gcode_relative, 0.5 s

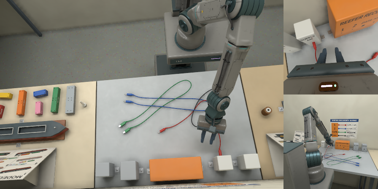R 617 15 91, 56 -14 -81, -24 -97 0, 28. Base. Camera 770 -170 1155, -34 -9 -94, 3 99 -10

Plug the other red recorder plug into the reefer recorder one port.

G91 G1 X-47.6 Y-77.5 Z0.1 A0.1 B0.2 C-19.0 S28.0
